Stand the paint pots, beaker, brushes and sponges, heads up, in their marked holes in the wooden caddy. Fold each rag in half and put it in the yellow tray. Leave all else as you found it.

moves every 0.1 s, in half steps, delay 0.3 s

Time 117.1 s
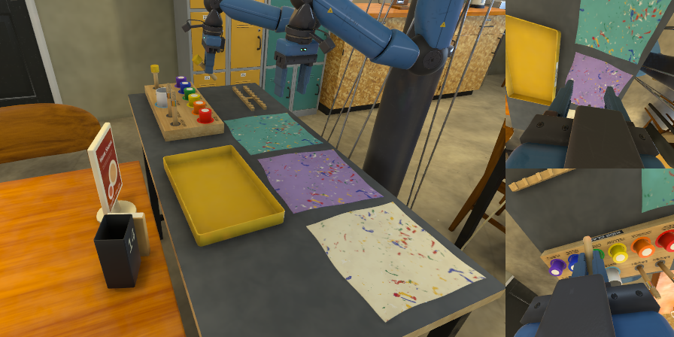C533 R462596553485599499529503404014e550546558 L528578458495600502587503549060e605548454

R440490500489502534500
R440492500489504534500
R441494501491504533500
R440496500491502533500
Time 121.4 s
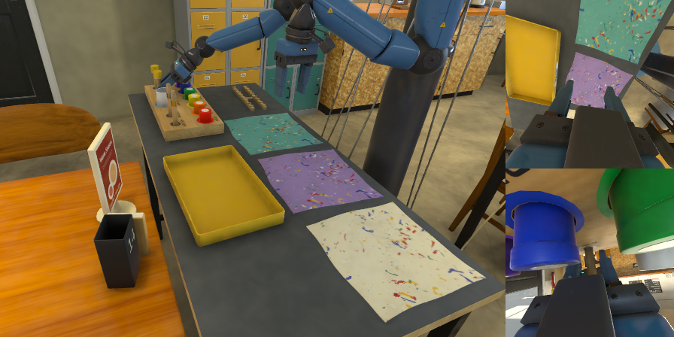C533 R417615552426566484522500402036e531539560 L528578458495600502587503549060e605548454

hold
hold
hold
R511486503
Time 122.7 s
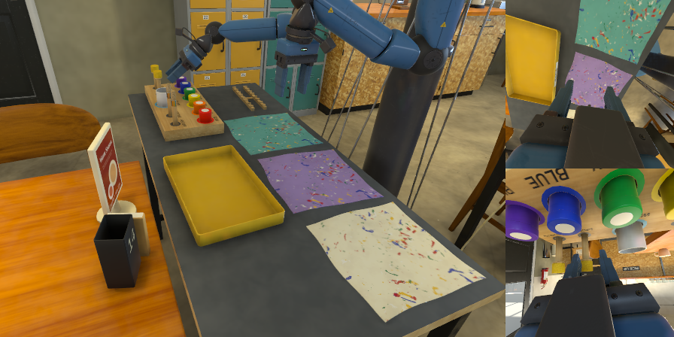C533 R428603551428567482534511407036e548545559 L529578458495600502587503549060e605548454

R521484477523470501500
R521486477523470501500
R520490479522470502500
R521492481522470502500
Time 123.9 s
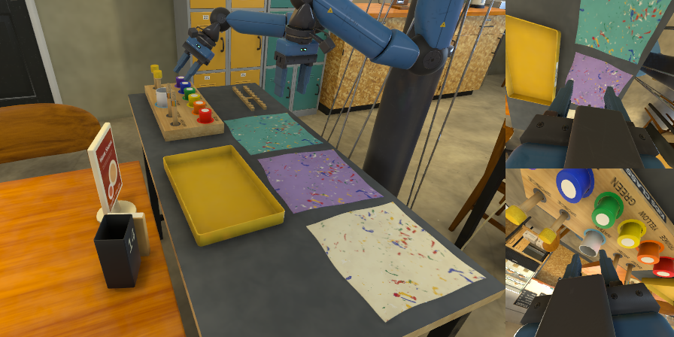C533 R442596537442577475580549466036e556547558 L528578458495600502587503549060e605548454

R523498484520468503500
R522500485519468501500
R523502487519468501500
R524500486518468504500
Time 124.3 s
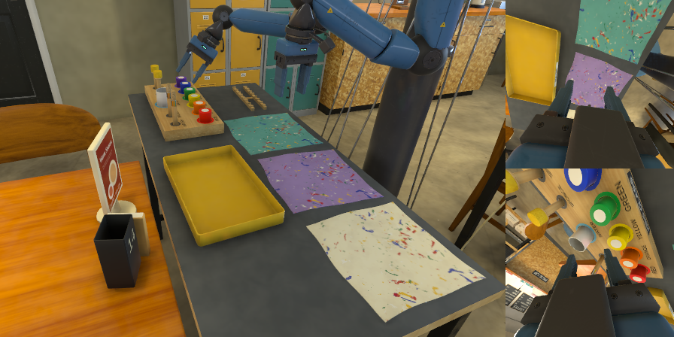C533 R447596533447580474584554495056e558548557 L528578458495600502587503549060e605548454

R524500486518468504500
R524502486517468502500
R523502487517468502500
R524504489517468502500
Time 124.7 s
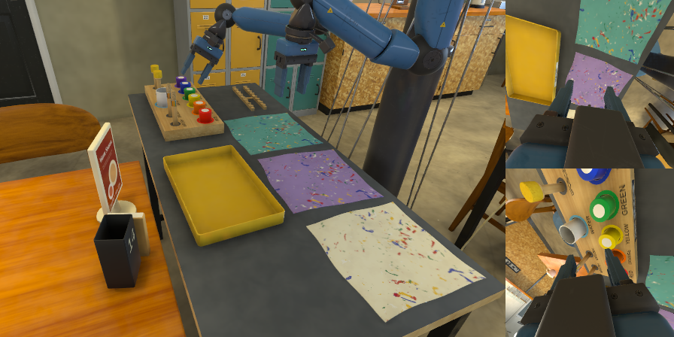C533 R452596530451583473581554523056e560548557 L528578458495600502587503549060e605548454

R524504489517468502500
R526504490517466502500
R526504490516466505500
R525506491515466503500
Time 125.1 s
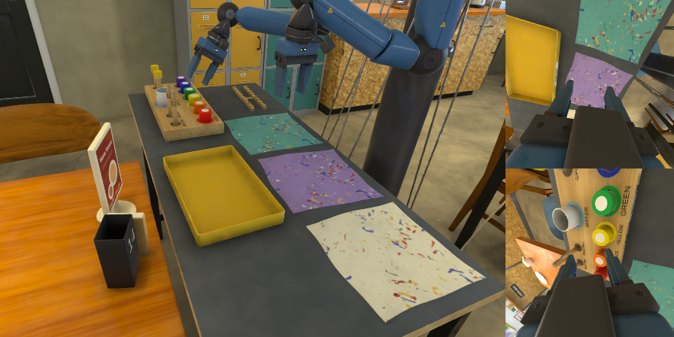C533 R458597527457586473570551550056e562548557 L528578458495600502587503549060e605548454

R525508491515466503500
R525506491515466503500
R525508491514466501500
R523508492514466501500
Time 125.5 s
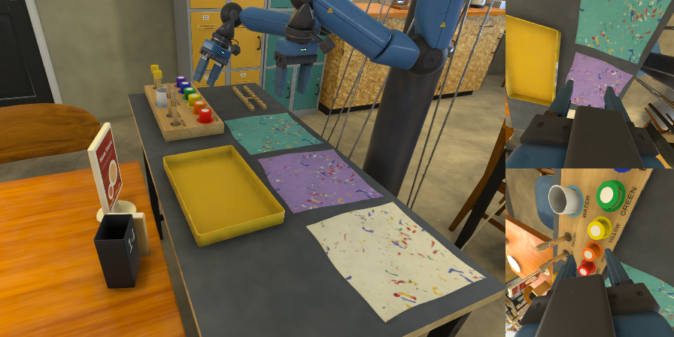C533 R463598525462589474553544572056e564548557 L528578458495600502587503549060e605548454

R526508492515466503500
R526508492514466504500
R527508494513466502500
R525508495513466502500
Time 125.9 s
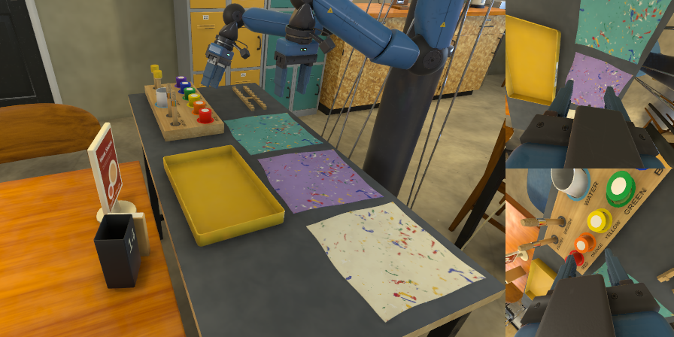C533 R469600523467591475531536588056e566548557 L528578458495600502587503549060e605548454

R525510495513466502500
R525510495513466502500
R525510495513466502500
R523510496513466502500
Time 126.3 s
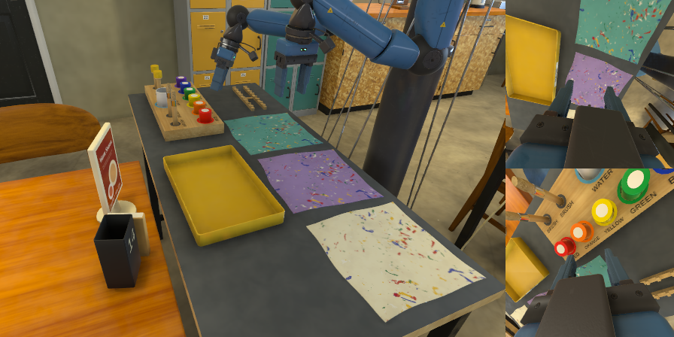C533 R474601522471593476505526596056e568549558 L528578458495600502587503549060e605548454

R524510498513464502500
R526510497512464500500
R526512497512464500500
R524512498512464500500
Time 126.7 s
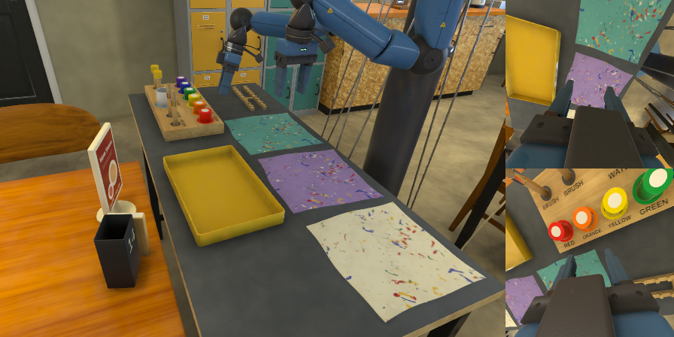C533 R480604521476595479479516596056e570549558 L528578458495600502587503549060e605548454

R524512498510466501500
R525512500510466501500
R525512500510464501500
R525512500509464500500
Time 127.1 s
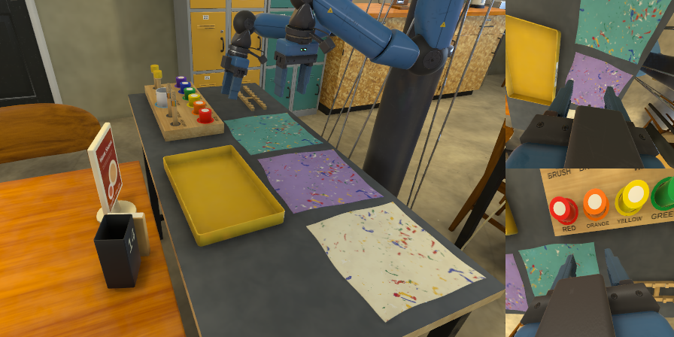C533 R485606520481596481452508588056e572549559 L528578458495600502587503549060e605548454

R525512500509464500500
R523512501509464500500
R523512501509464500500
R524512502509464500500 L501502502500500500496
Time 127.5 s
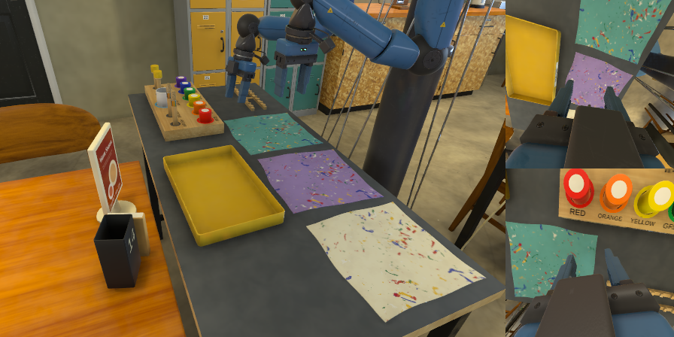C533 R491609520485597484430501572056e574549559 L528578458495600502587503549060e605548454

R524512502509464500500 L501508506
R524512502509464500500 L502518515500502500500
R524512502509464500500 L502534529499504498500
R524514502508464498500 L503548542499506498500
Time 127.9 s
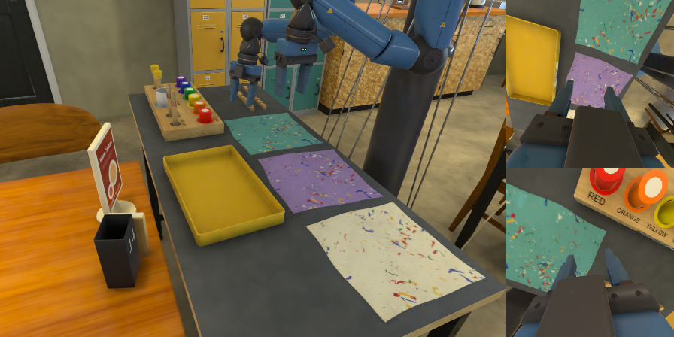C533 R496612520489599487413497549056e576549560 L528579458495600502587503549060e606548454

R524514505508464498500 L503560554499506498500
R522512506506464499500 L505570562501508497500
R524512505506464499500 L504576564501508497500
R523512503508464498500 L505576562500508496500
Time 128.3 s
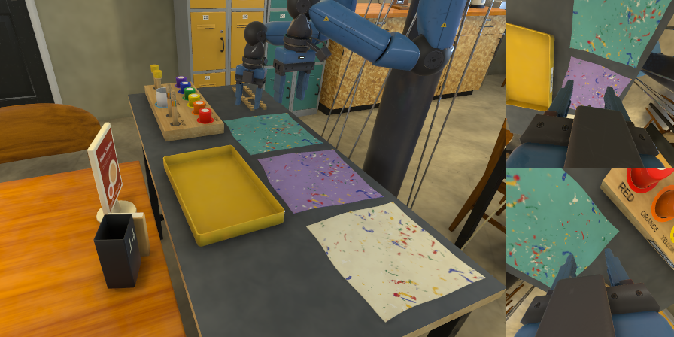C533 R501615521493599491403495523056e577549561 L529586464497600501588503547060e607548453

R523510503507464496500 L504574551
R522510506505464497500 L502570536500504500500
R522512506505464497500 L501564522
R521512504505466497500 L501558513
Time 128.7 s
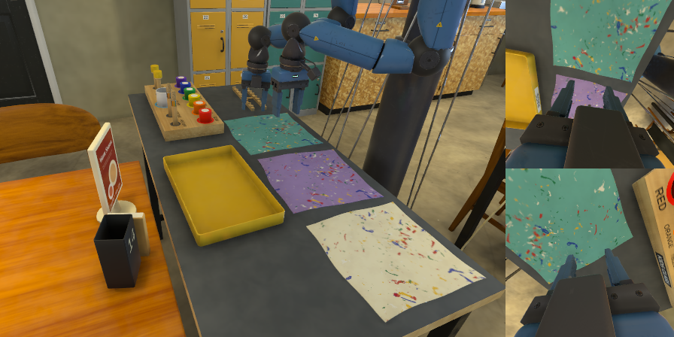C533 R507618522496600495400496494056e579548562 L530602478500600500591500541056e605548452

R516508505503476498500 L500544504
R511504503503484498500 L500528500
L500514500
R500500500500498500500
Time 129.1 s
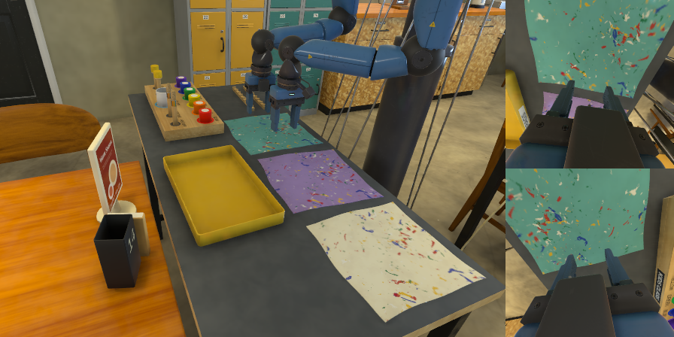C533 R511620523499600499406499467056e580548563 L530617483500600499592500540056e603549453

hold
hold
R500506500 L500506500
R502514499 L500512500
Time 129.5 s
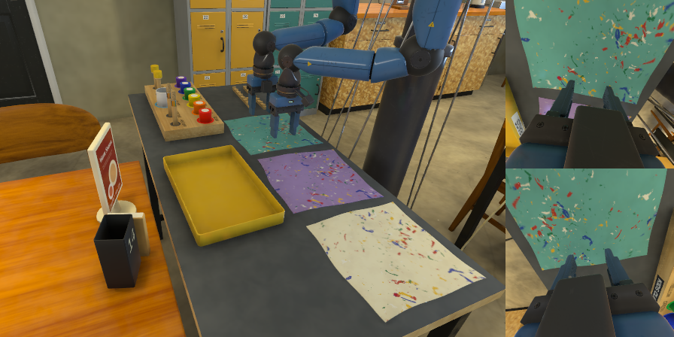C533 R513621523500600500408500460056e580548563 L530621483500600500592500540056e603549453

R499520498 L498520501
R499524498 L498526501
R500522500 L500522500502502499500
R503516501 L502514499
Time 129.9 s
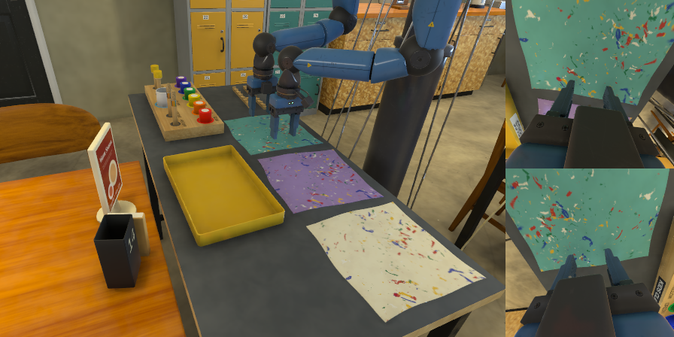C533 R513623523500600500408500460056e580548563 L530623483500600500592500540056e602549453

R500508500 L500508500500500500500
hold
hold
hold
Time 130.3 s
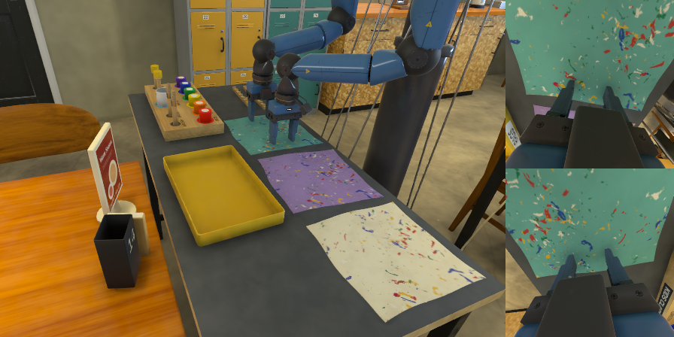C533 R513627523500600500408500460056e579548563 L530627483500600501592500539056e601549454

L502500499
R500502500 L502504499
R500506500 L500506500
R500506500 L500506500
R500506500 L500506500
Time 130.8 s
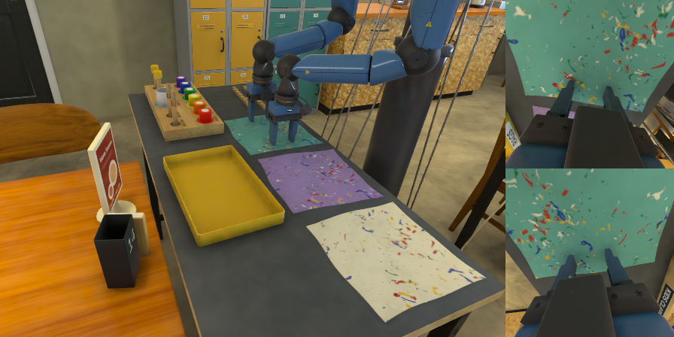C533 R513628523500600500408500460056e579548563 L530628483500600500592500539056e601549454

R500508500 L500508500
hold
R500506500
R500506500500500500493 L500508500500500500494
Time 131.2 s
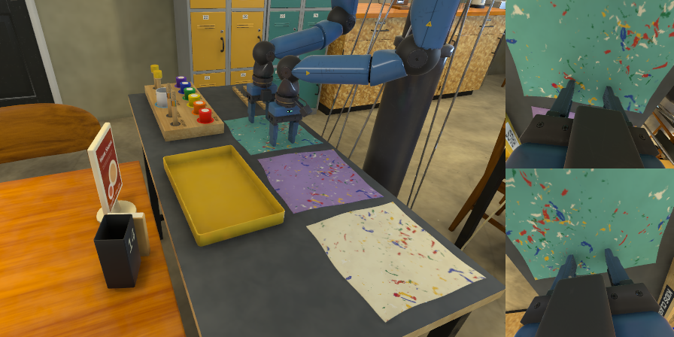C533 R513629523500600500408500460056e579548562 L530629483500600500592500539056e601549454

hold
L500506500500500500494
hold
R500506500 L500506500500500500497
L500508500
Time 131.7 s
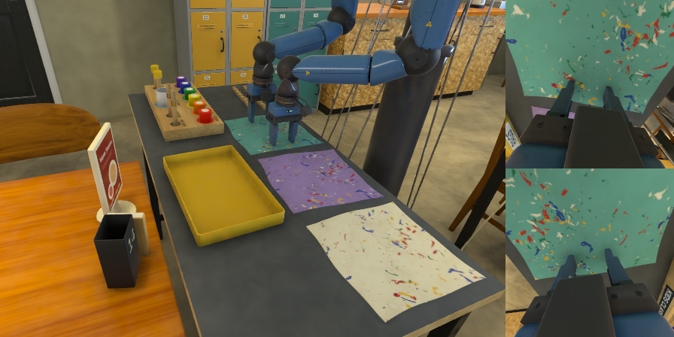C533 R513629523500600500408500460055e579548562 L530629483500600500592500539054e601549454

hold
L500506500502500499508
hold
R500504500
R500506500500500500493 L500508500500500500494
hold
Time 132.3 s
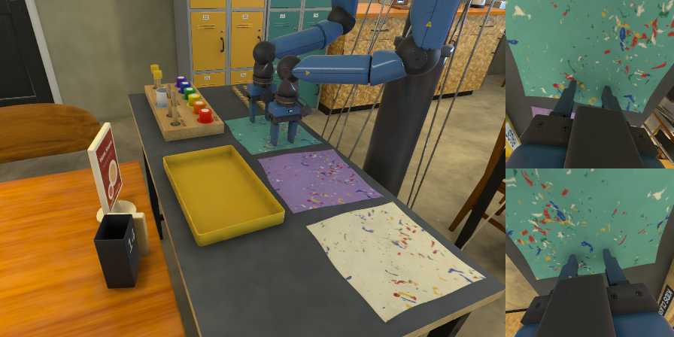C533 R513629523500600500408500460050e579548563 L530629483500600500592500539048e601549454

hold
R500506500500500500504 L500506500
R500506500500500500497
hold
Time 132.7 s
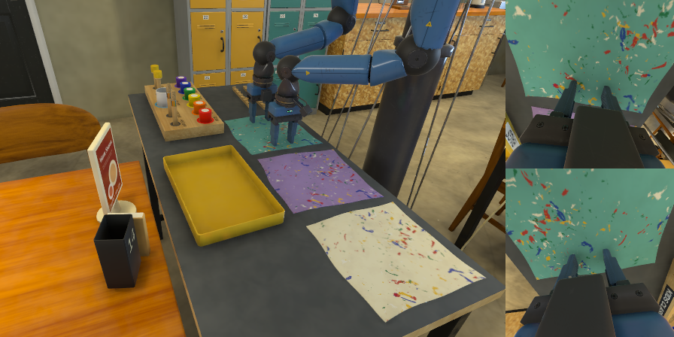C533 R513629523500600500408500460044e579548563 L530629483500600500592500539048e601549454

R500506500500500500492 L500508500500500500493
hold
hold
hold
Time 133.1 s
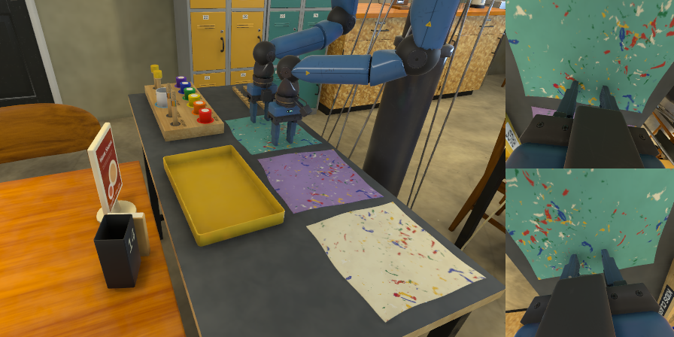C533 R513629523500600501408500460044e579548563 L530629483500600500592500539037e601549454

L500506500
hold
L500506500500500500497
R498504501500500500497 L500508500500500500509
R498506501
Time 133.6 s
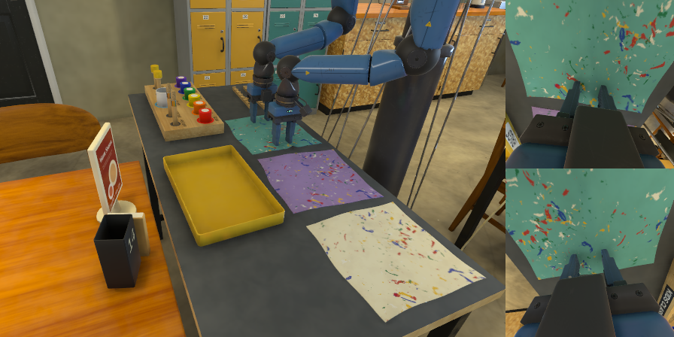C533 R513629523500600501408500460039e579548563 L530629483500600500592500539036e601549454

R498500501 L498500501
hold
hold
hold
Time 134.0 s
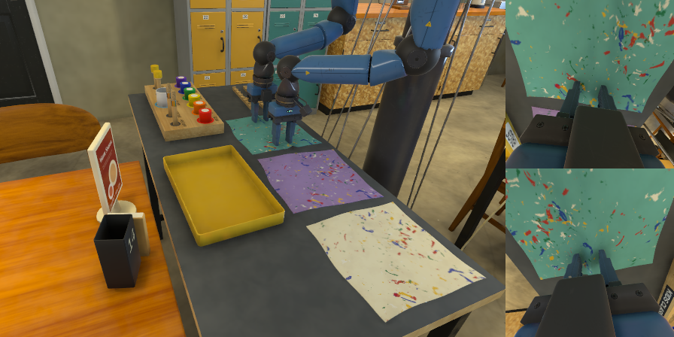C533 R513628523500600501408500460034e579548563 L530629483500600500592500539036e601549454

hold
hold
R500502500 L500502500
R500504500 L500504500
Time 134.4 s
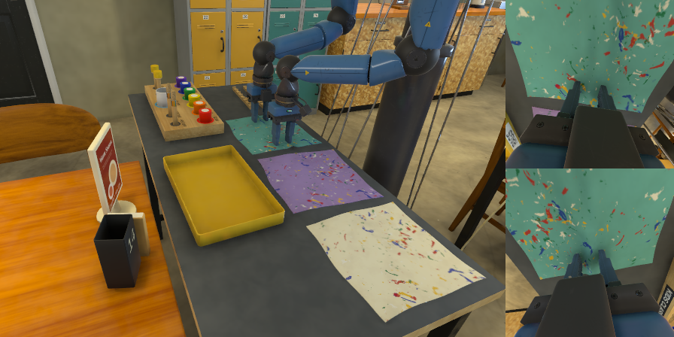C533 R513628523500600501408500460034e579548563 L530629484500600500592500539035e601549454

R500506500 L500506500
R500508500500500500493 L500508500500500500493
R500506500
L500506500500500500493
R499506498500500500493
L499506498500500500493
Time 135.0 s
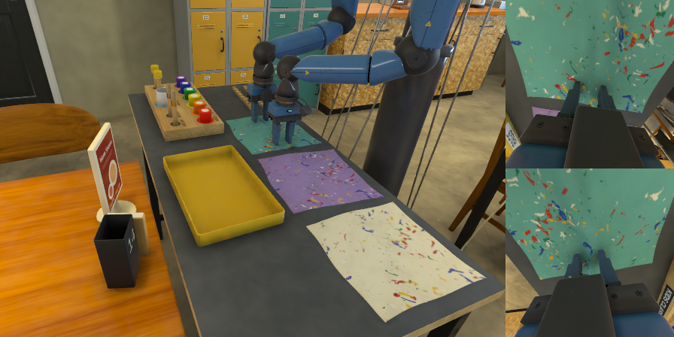C533 R513629523499600501408500460034e579548563 L530629484500600500592500539035e600549454

R498506501500500500493
L499506498500500500493
R500506500500500500494
L499506498500500500493
